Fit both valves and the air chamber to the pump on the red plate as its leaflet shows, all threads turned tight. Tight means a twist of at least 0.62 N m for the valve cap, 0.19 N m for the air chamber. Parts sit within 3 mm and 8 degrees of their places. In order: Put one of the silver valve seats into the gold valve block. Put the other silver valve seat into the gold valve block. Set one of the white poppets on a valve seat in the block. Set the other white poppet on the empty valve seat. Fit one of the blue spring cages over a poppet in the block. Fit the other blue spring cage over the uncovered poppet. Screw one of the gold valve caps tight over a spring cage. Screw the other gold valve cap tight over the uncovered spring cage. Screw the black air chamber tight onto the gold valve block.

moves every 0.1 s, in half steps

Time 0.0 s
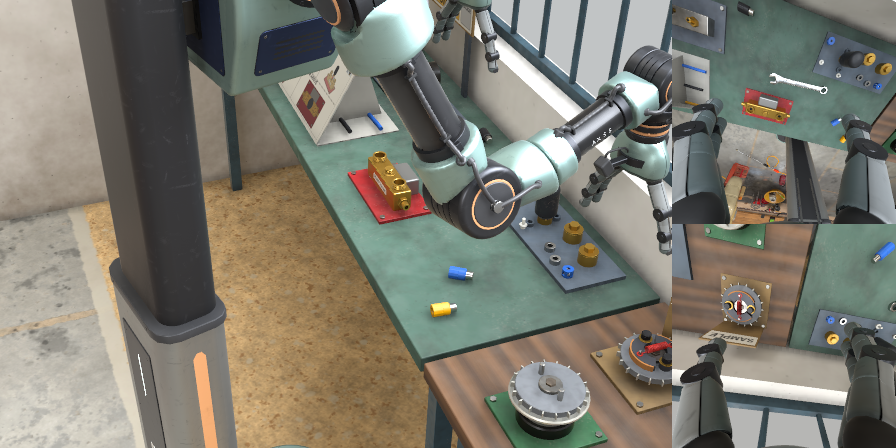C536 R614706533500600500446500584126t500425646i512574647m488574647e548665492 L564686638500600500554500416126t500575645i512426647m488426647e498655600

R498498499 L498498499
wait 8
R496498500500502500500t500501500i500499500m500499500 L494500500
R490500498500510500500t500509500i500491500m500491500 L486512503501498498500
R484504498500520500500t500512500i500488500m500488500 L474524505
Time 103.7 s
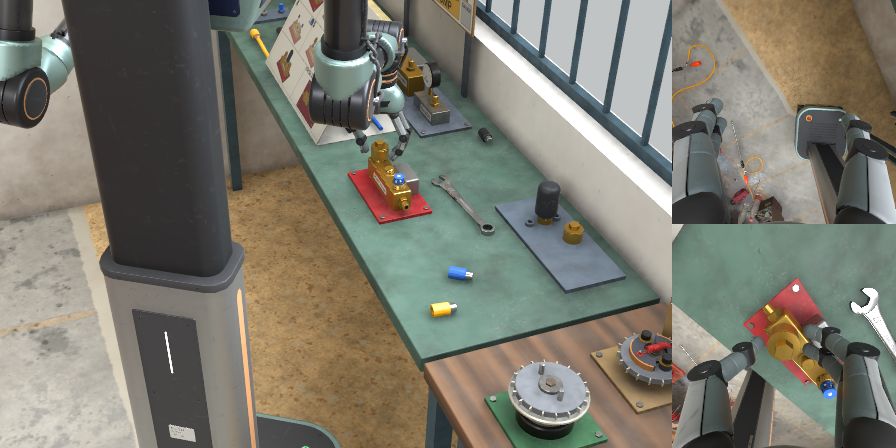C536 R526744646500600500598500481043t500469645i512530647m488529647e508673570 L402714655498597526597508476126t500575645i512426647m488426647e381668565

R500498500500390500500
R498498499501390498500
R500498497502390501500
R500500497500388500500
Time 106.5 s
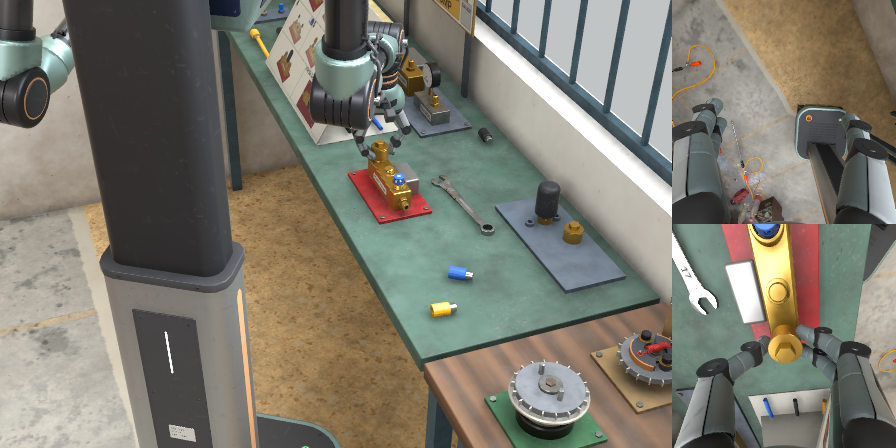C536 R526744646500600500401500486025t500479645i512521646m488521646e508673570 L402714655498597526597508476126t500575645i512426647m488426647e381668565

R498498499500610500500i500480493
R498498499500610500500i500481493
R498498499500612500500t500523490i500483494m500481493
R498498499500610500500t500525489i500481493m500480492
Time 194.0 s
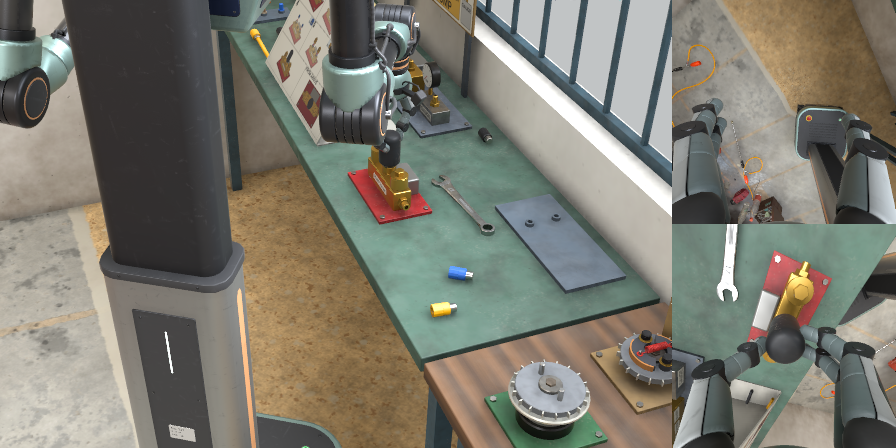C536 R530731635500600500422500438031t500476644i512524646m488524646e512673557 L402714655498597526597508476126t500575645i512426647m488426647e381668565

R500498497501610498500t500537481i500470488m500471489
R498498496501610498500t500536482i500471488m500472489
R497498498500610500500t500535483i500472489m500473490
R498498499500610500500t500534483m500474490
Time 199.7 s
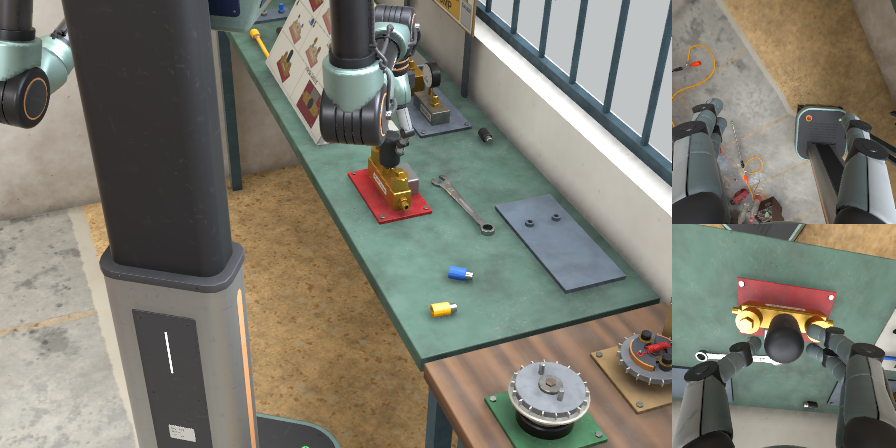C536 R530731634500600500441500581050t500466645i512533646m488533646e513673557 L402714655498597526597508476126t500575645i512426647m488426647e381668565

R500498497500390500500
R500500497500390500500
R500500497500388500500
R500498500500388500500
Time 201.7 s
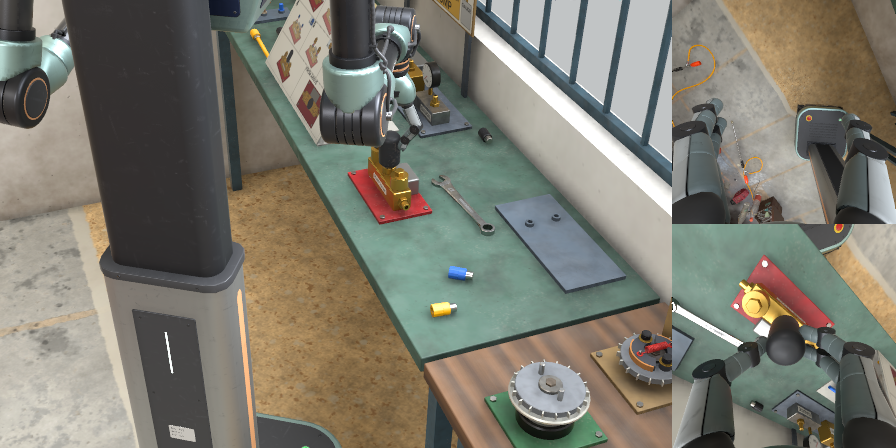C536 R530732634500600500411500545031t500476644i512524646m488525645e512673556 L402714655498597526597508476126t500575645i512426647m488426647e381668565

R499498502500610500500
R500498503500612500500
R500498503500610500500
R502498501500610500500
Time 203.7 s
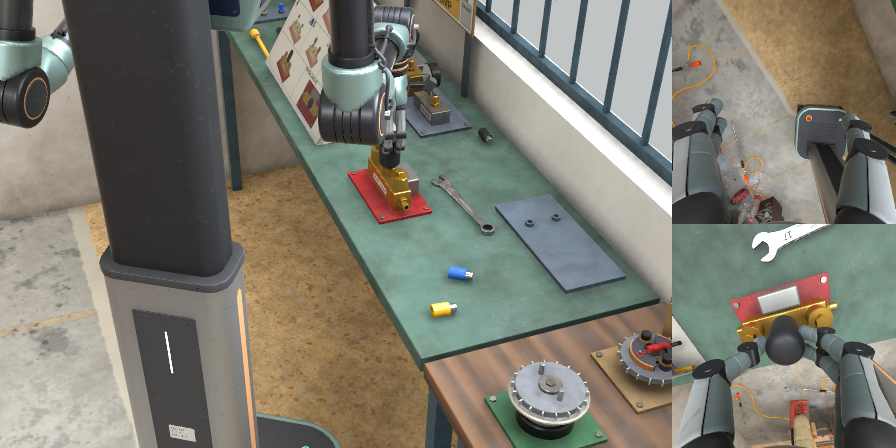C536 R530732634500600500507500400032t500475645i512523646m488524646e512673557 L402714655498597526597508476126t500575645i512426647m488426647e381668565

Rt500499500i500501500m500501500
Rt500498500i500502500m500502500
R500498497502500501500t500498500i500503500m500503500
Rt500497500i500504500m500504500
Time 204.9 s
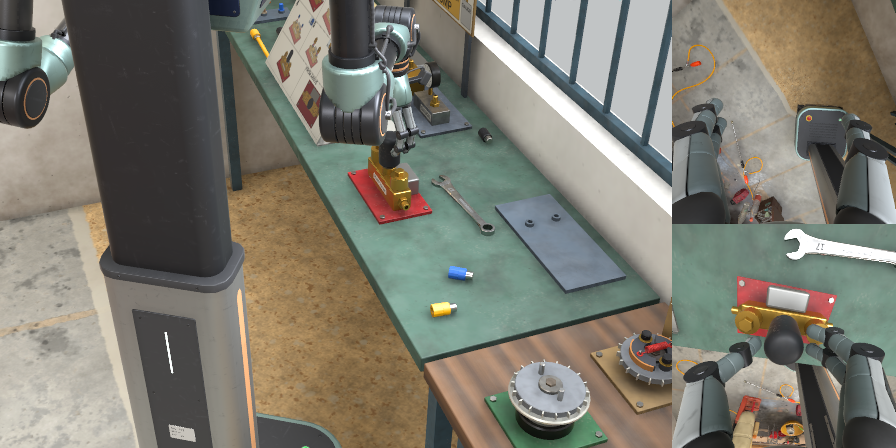C536 R530732634500600500562500422049t500466645i512533646m488532646e512673557 L402714655498597526597508476126t500575645i512426647m488426647e381668565

R500498497500390500500
R498498499502392501500
R500498500502392501500
R501498498500390500500
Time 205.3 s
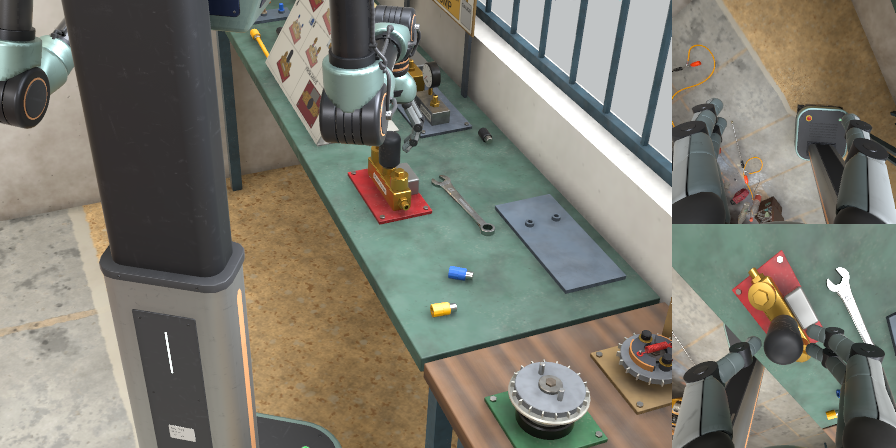C536 R530732634500600500600500493049t500466645i512533646m488532646e513673557 L402714655498597526597508476126t500575645i512426647m488426647e381668565

R501498498500388500500
R498500499500390500500
R498500499501392498500
R500498497500392500500
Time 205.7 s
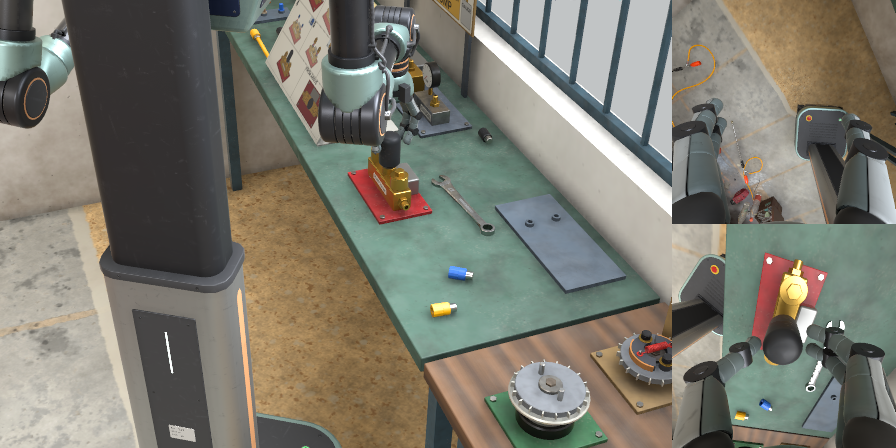C536 R530732634500600500573500569049t500466645i512533646m488532646e512673557 L402714655498597526597508476126t500575645i512426647m488426647e381668565

R500498497500390500500
R500498500502392501500
R498498499500390500500
R500498497500388500500
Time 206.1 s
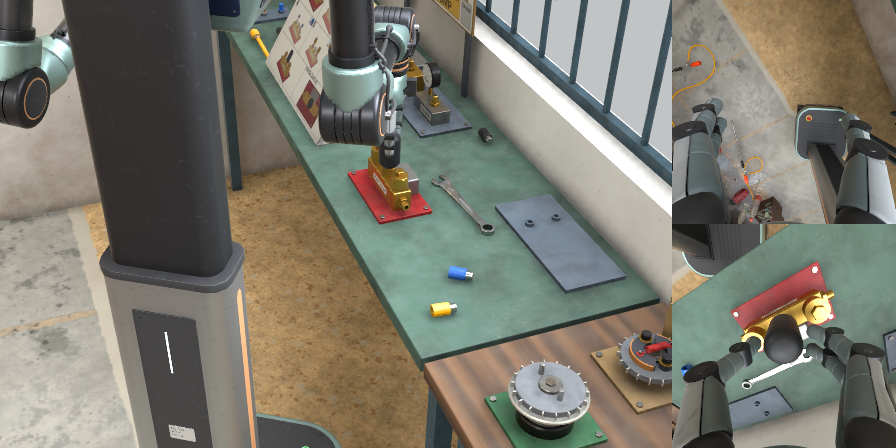C536 R530732634500600500499500600049t500466645i512533646m488532646e512673557 L402714655498597526597508476126t500575645i512426647m488426647e381668565

R500498497500390500500
R501498498500390500500
R500498500500392500500
R501500498500392500500
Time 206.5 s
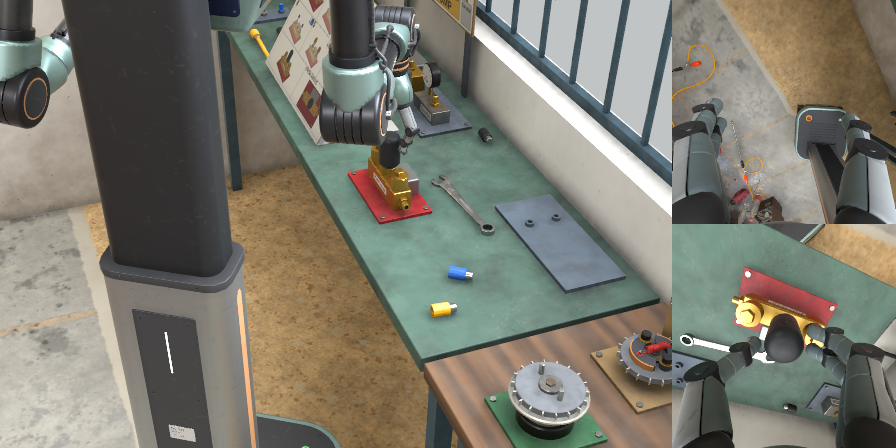C536 R530732634500600500425500567049t500466645i512533646m488532646e512673557 L402714655498597526597508476126t500575645i512426647m488426647e381668565

R500500497500392500500
R500498497500390500500
R498498499500388500500
R498498499500390500500t500503500i500496500m500497500
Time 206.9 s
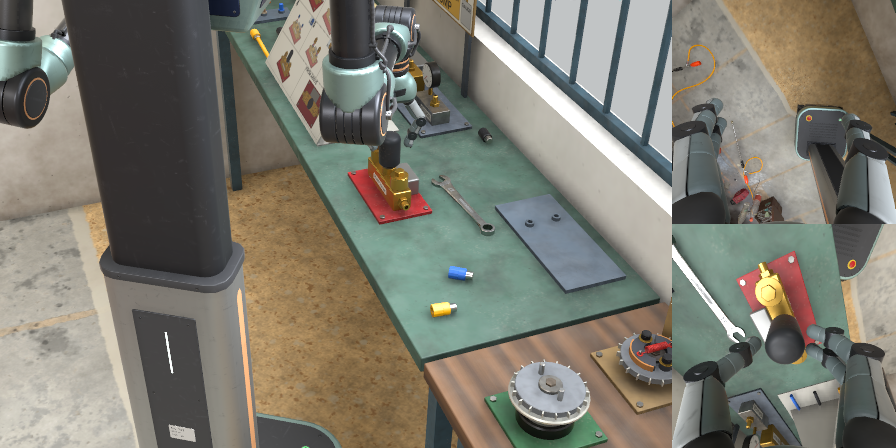C536 R530732634500600500401500490049t500466645i512533646m488532646e513673557 L402714655498597526597508476126t500575645i512426647m488426647e381668565

R500498497500392500500t500507501i500494501m500494501
R501498498501390498500t500512498i500491499m500492499
R501500498502392501500t500502500i500498500m500498500
R498498499500396500500t500504500i500495500m500495500
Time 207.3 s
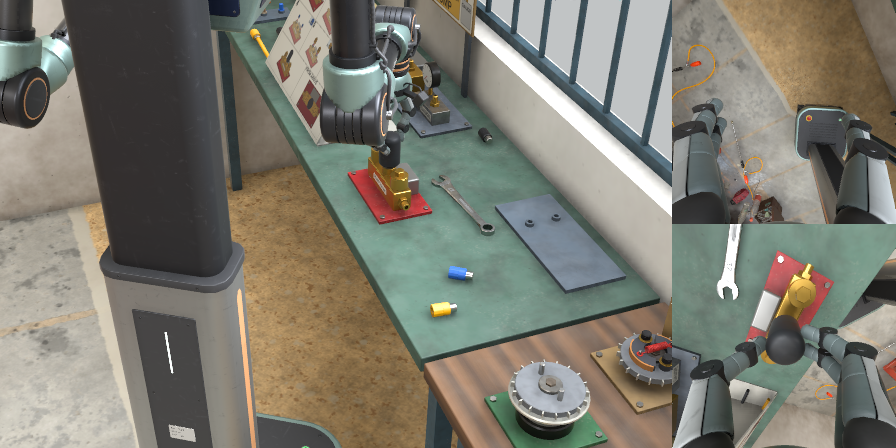C536 R530732634500600500439500421037t500472645i512527646m488527646e513673557 L402714655498597526597508476126t500575645i512426647m488426647e381668565

R498498499500436500500t500516495i500488497m500488497
R498498499500486500500t500534485i500474491m500474491
R500498497500544500500t500543474i500466484m500466485
R500498497500586500500t500539478i500469487m500469487
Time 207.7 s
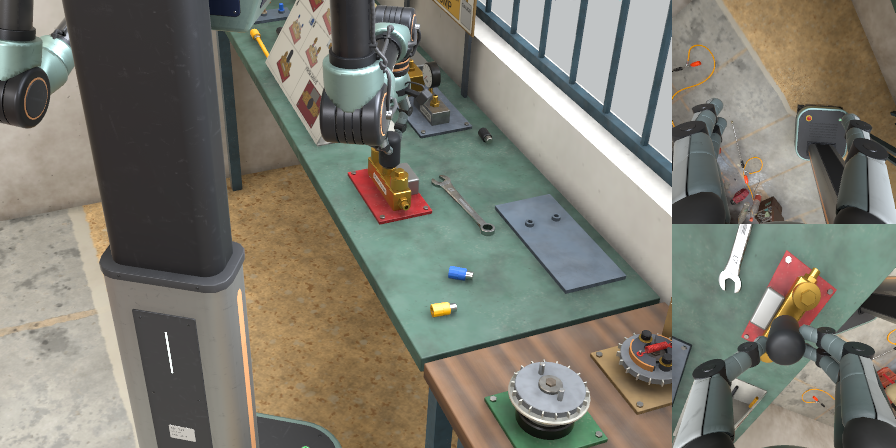C536 R530732634500600500435500424031t500476644i512524646m488525646e513673557 L402714655498597526597508476126t500575645i512426647m488426647e381668565

R498498496500606500500t500537481i500470488m500470488
R497498498501608498500t500534483i500472489m500471489
R498498499501610498500t500533484i500473490m500472490
R498498499500610500500i500474490m500473490
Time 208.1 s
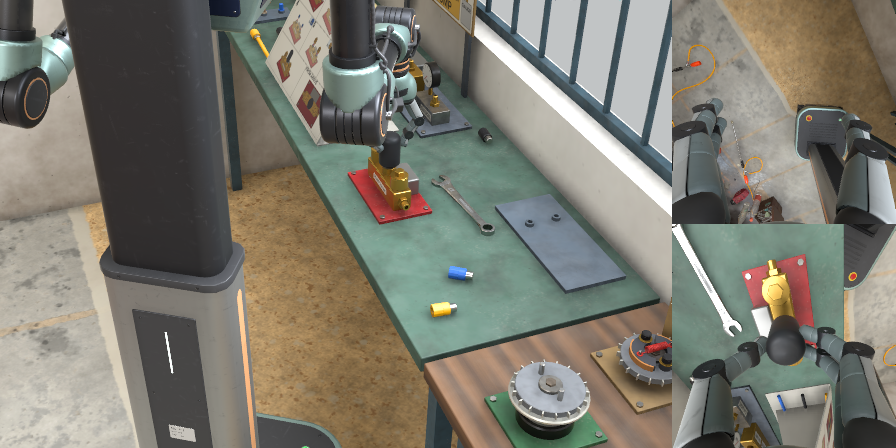C536 R530732634500600500401500484031t500476644i512524646m488525646e512673557 L402714655498597526597508476126t500575645i512426647m488426647e381668565

R497498500500612500500t500532485m500474490
R499498502500608500500i500475491m500474491
R499498502501610498500
R499498502501610498500t500531486m500475491
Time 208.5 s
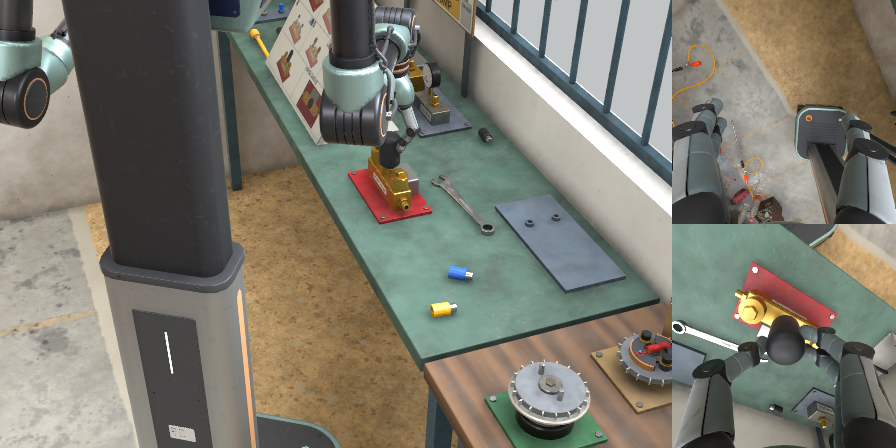C536 R530732634500600500429500570031t500476644i512524646m488525646e513673557 L402714655498597526597508476126t500575645i512426647m488426647e381668565

R500498503500612500500
R500498503500610500500i500476491
R502498501501608498500
R502498501501610498500
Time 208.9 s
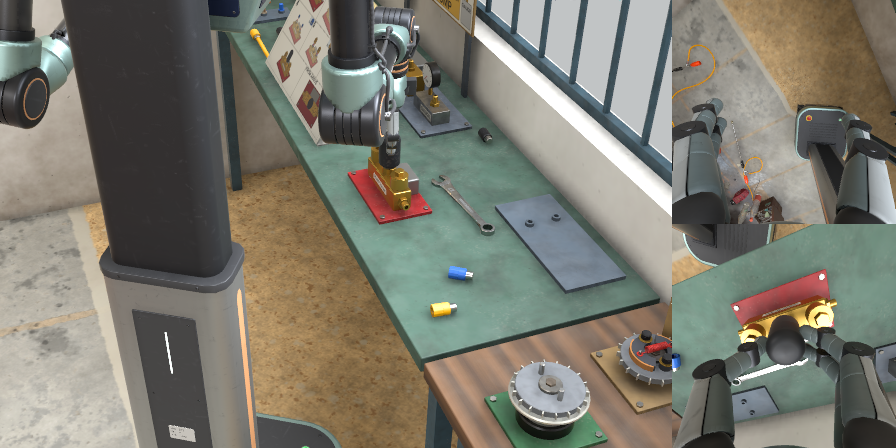C536 R530732634500600501503499600032t500476644i512524646m488525646e512673556 L402714655498597526597508476126t500575645i512426647m488426647e381668565

R503498502500608500500
R503498502500612500500
R504498501500612500500
R504498501500610500500
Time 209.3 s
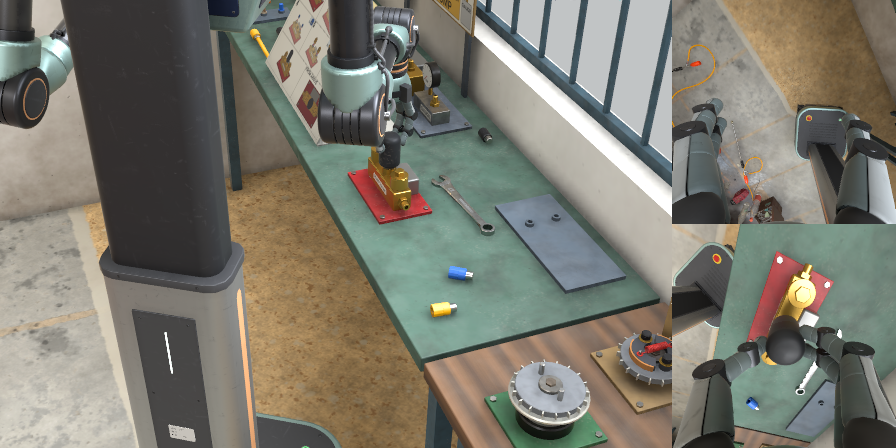C536 R530732634500600500576500564032t500475644i512524646m488525646e512673556 L402714655498597526597508476126t500575645i512426647m488426647e381668565

R504498501500608500500t500530486m500476491
R506498499500610500500
R504498498500610500500
R504498498498608499500
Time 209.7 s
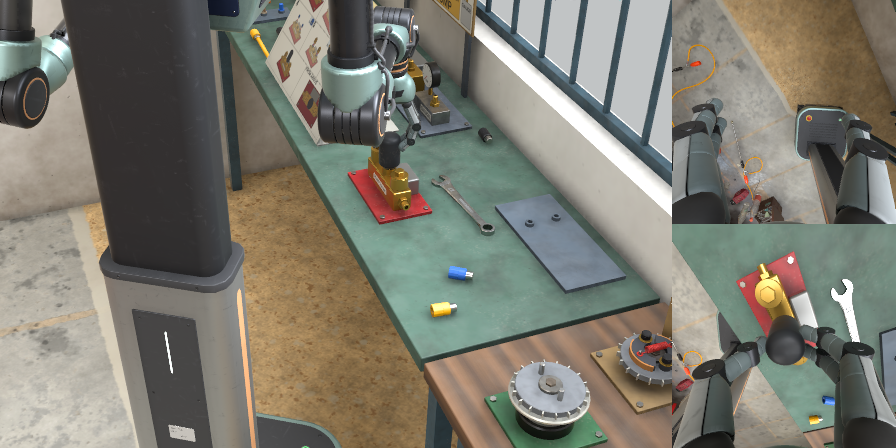C536 R530732634500600501599500488032t500475644i512524646m488524646e512673556 L402714655498597526597508476126t500575645i512426647m488426647e381668565

R504498498500610500500
R502498497500610500500
R502498497500610500500
R502498497500612500500
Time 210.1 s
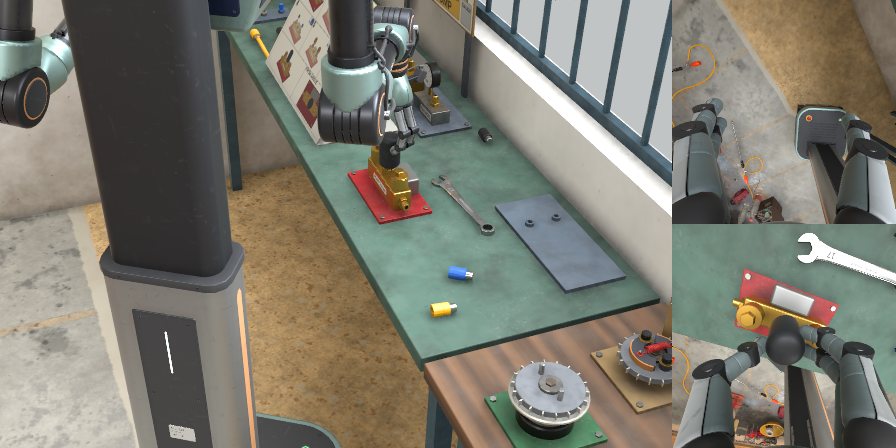C536 R530732635500600500558500418032t500475644i512524646m488525646e512673557 L402714655498597526597508476126t500575645i512426647m488426647e381668565

R502498497500610500500
R501498496500600500500t500524491i500482494m500481494
R501498496500562500500t500508498i500494499m500493499
R501498496502522501500t500499500i500501500m500501500
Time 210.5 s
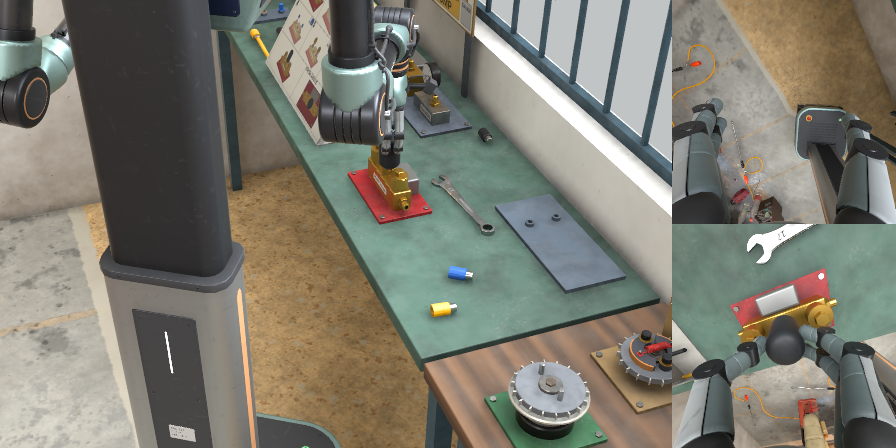C536 R530732634500600500503500400033t500474645i512524646m488525646e512673557 L402714655498597526597508476126t500575645i512426647m488426647e381668565

Rt500498500i500502500m500502500
R500498497500500500500t500498500i500503500m500503500
Rt500497500i500504500m500504500
Rt500494500i500507500m500506500
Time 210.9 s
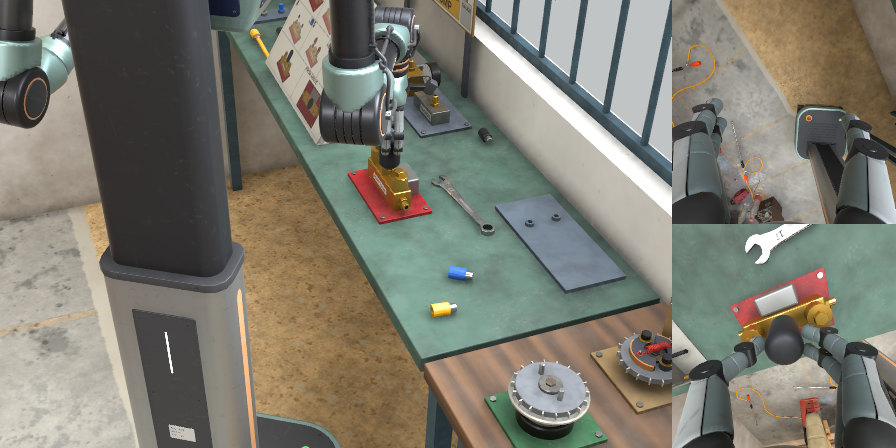C536 R530732634500600500502500400040t500471645i512528646m488528646e512673557 L402714655498597526597508476126t500575645i512426647m488426647e381668565

Rt500494500
Rt500496500
R500500497500492500500
R500500497500454500500
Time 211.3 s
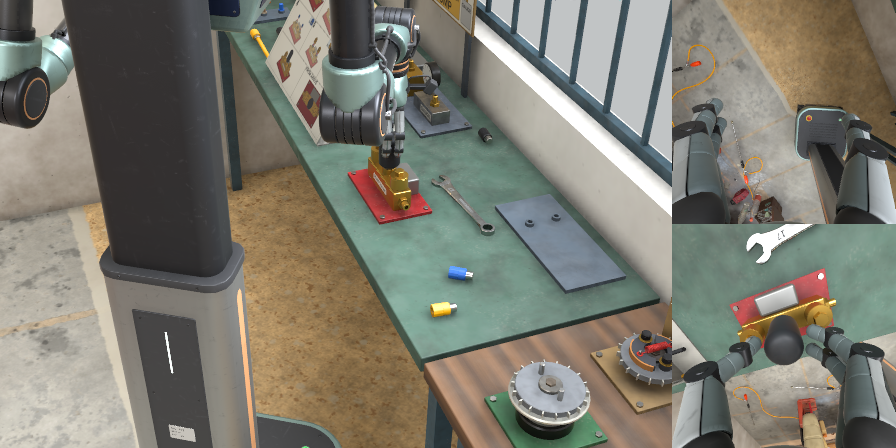C536 R530732634500600500509500400049t500466645i512533646m488532646e512673557 L402714655498597526597508476126t500575645i512426647m488426647e381668565

R500498500500414500500
R500498500500394500500
R498498499500390500500
R500498497500392500500
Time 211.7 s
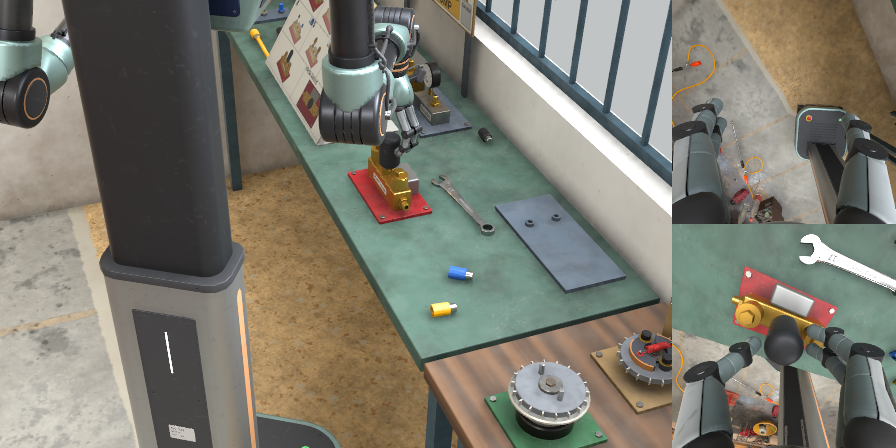C536 R530732634500600500570500429050t500466645i512533646m488532646e512673557 L402714655498597526597508476126t500575645i512426647m488426647e381668565

R500498497502390501500
R500498497502388501500
R501498498500388500500
R500498500501388498500
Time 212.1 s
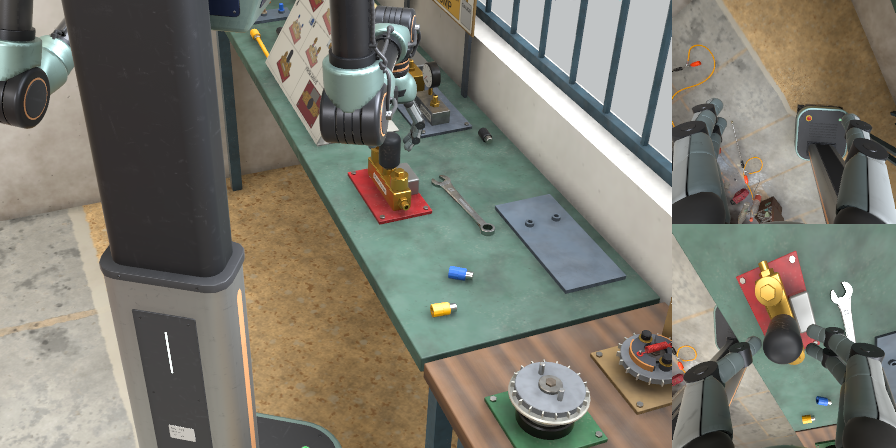C536 R530732634500600500599500515050t500466645i512533646m488533646e513673557 L402714655498597526597508476126t500575645i512426647m488426647e381668565

R498500499500390500500
R500500497500392500500
R500498497500392500500
R500498497500390500500
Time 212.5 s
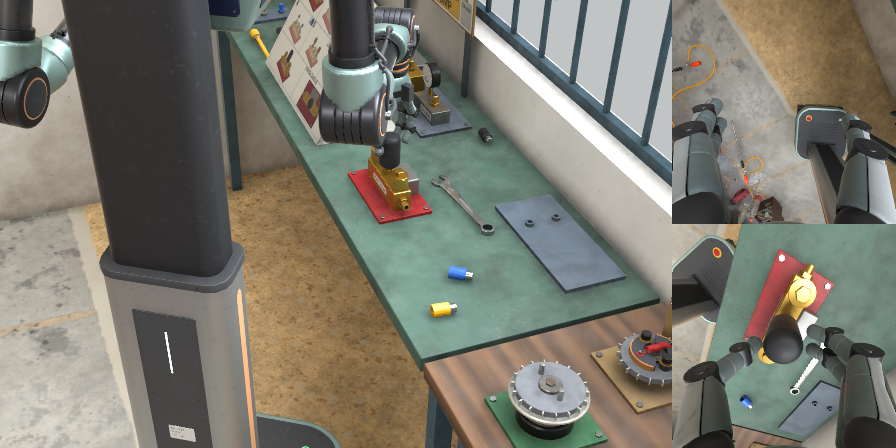C536 R530732634500600500557500582050t500466645i512533646m488533646e512673557 L402714655498597526597508476126t500575645i512426647m488426647e381668565

R498498499500390500500
R500498500500390500500
R500498500500392500500
R500498497500388500500
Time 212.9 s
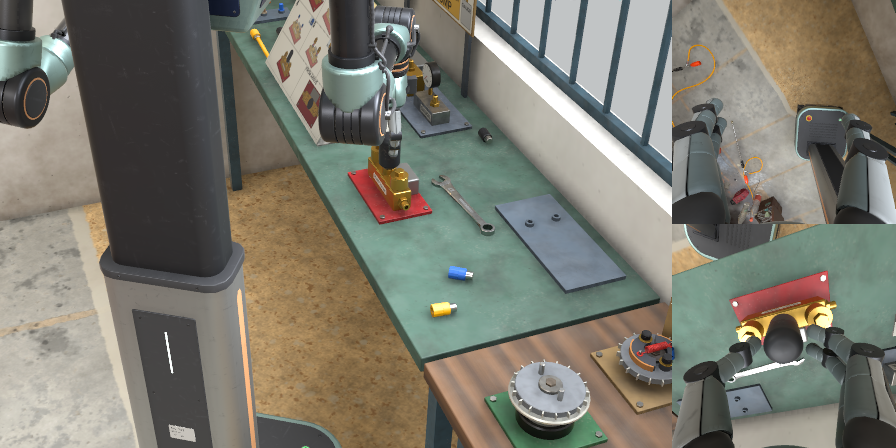C536 R530732634500600500477500597050t500466645i512533646m488533646e512673557 L402714655498597526597508476126t500575645i512426647m488426647e381668565

R500498497500390500500t500503500i500496500m500496500
R500500497500392500500t500511500i500490500m500490500
R500500500500390500500t500511498i500491499m500492499
R500498500500390500500t500501500i500498500m500498500
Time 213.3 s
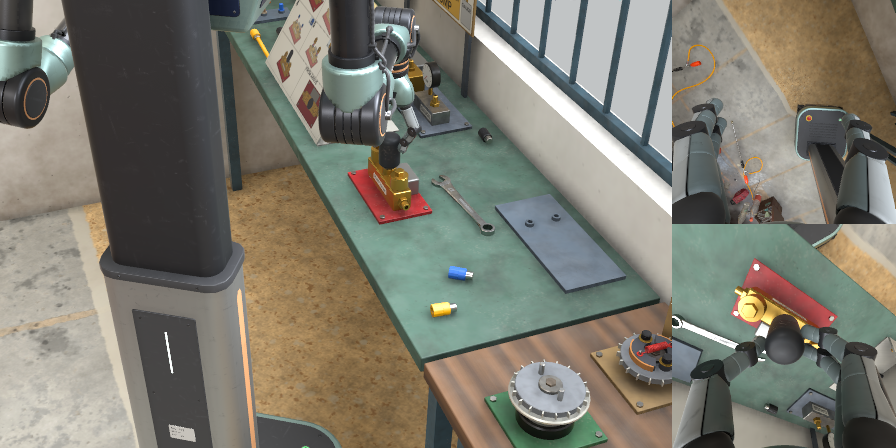C536 R530732634500600500413500550036t500473645i512526646m488525646e512673557 L402714655498597526597508476126t500575645i512426647m488426647e381668565

R500498500500396500500t500503500i500498500m500498500
R500498497500434500500t500522493i500483495m500484496
R500498497500486500500t500538481i500470488m500471488
R500498497500540500500t500544473i500464483m500465484
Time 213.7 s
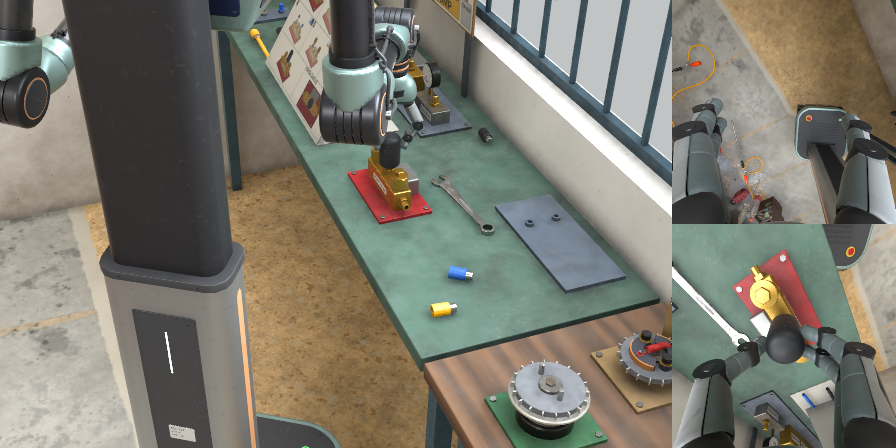C536 R530732634500600500402500519031t500475644i512525646m488524646e512673557 L402714655498597526597508476126t500575645i512426647m488426647e381668565

R500498497500584500500t500541476i500466485m500467485
R498498499500602500500
R498498499500606500500t500539478m500468486
R498498499500606500500i500467486
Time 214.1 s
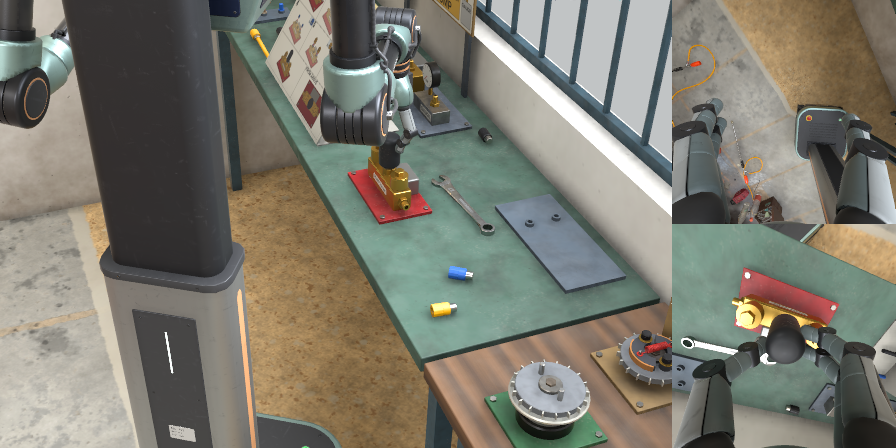C536 R530732634500600500442500581031t500476644i512525646m488523646e513673557 L402714655498597526597508476126t500575645i512426647m488426647e381668565

R498498499500604500500t500538479m500469487
R497498500500604500500
R499498502500604500500
R499498502500604500500
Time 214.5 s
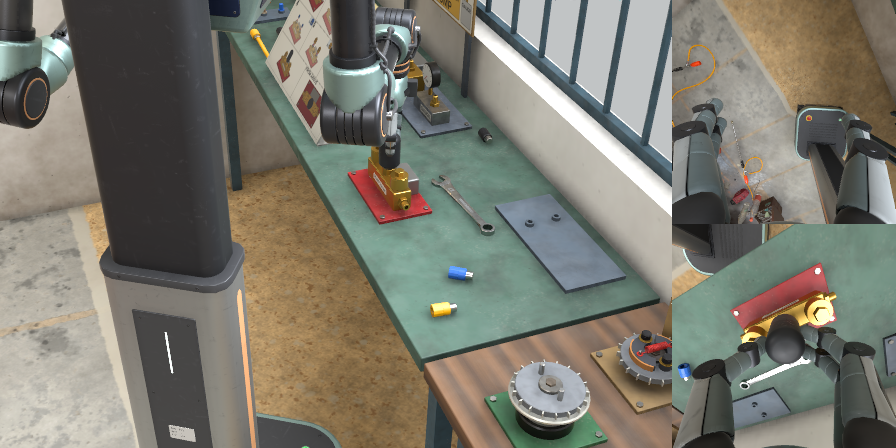C536 R530732634499600500516500599031t500476644i512524646m488523646e513673556 L402714655498597526597508476126t500575645i512426647m488426647e381668565

R499498502500606500500
R500498503500606500500t500538480i500468487
R500498503500604500500
R502498501498606499500
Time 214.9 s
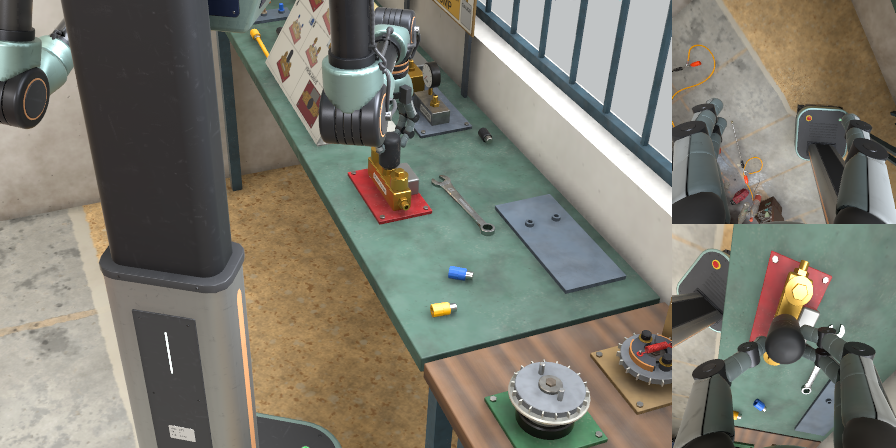C536 R530732634499600500575500566031t500476644i512524646m488523646e512673556 L402714655498597526597508476126t500575645i512426647m488426647e381668565

R502498501500608500500
R503498502500604500500t500537480i500469487m500470488
R503498502500606500500
R504498501500606500500
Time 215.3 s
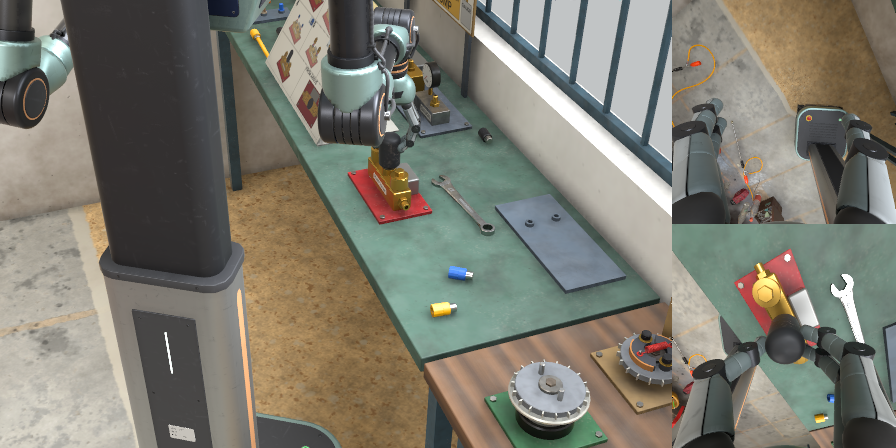C536 R530733634500600500598500482031t500476644i512524646m488523646e512673557 L402714655498597526597508476126t500575645i512426647m488426647e381668565

R504498501500604500500
R504498501500590500500
R504498501500576500500
R504498498500564500500
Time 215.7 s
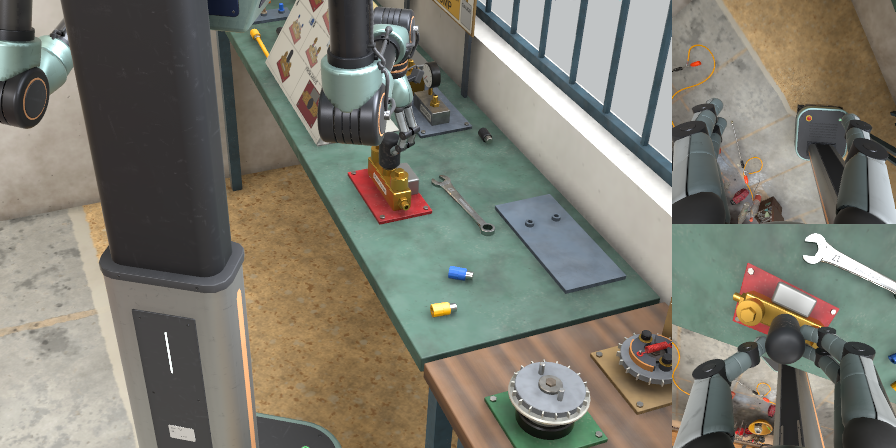C536 R530733634500600500569500427031t500476644i512524646m488523646e512673557 L402714655498597526597508476126t500575645i512426647m488426647e381668565

R504498498500552500500
R504498498500546500500
R504496498501540498500
R502498497500528500500t500536481i500471488
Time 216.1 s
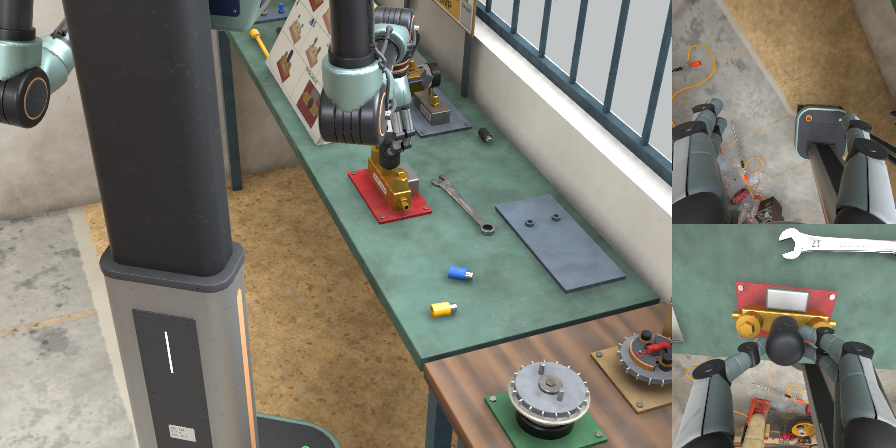C536 R530732635500600500544500410031t500476644i512522646m488525646e512673557 L402714656498597526597508476126t500575645i512426647m488426647e381668565

Ri500473489m500469487
R499498494t500535482i500474489m500469487
Rt500534483i500474490m500470488
Rt500527489i500481493m500477492
Rt500510497i500493498m500492498
Rt500499500i500501500m500501500
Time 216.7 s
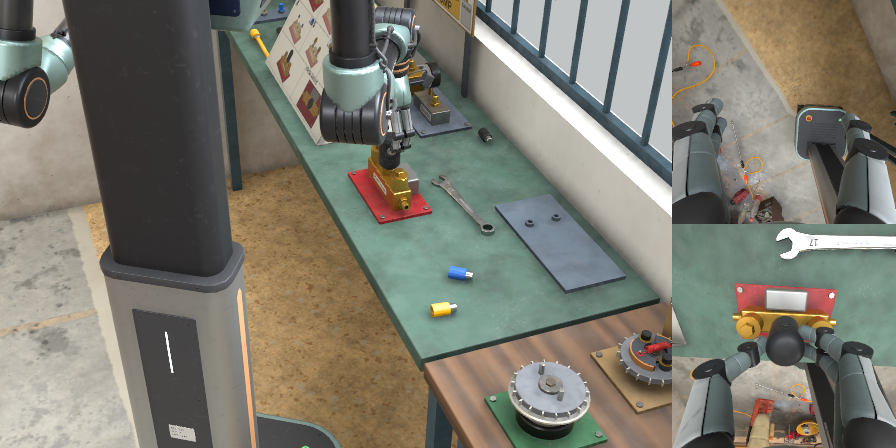C536 R530732635500600500543500410031t500475644i512523646m488525646e513673557 L402714655498597526597508476126t500575645i512426647m488426647e381668565

Rt500498500i500502500m500502500
R498498496500502500500t500498500i500503500m500503500
Rt500497500i500504500m500504500
Rt500494500i500508500m500506500
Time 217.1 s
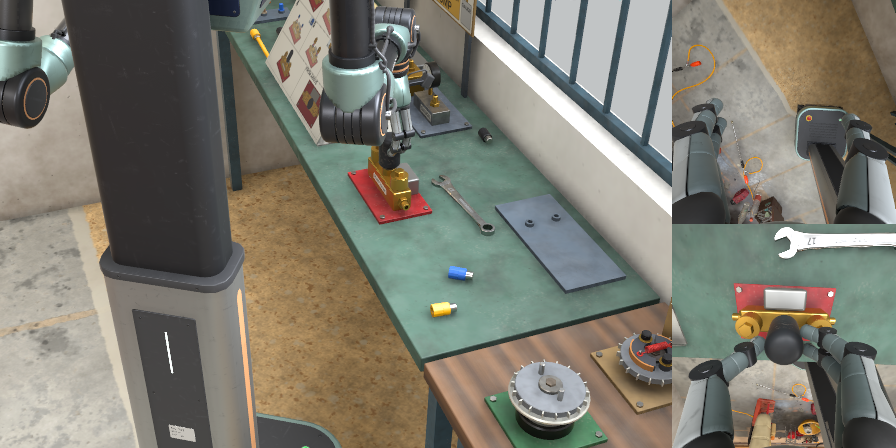C536 R530732634500600500542500409039t500471645i512526646m488528647e512673557 L402714655498597526597508476126t500575645i512426647m488426647e381668565

Rt500493500
Rt500496500
Rt500496500i500505500m500504500
R500486497t500490500i500511500m500511500
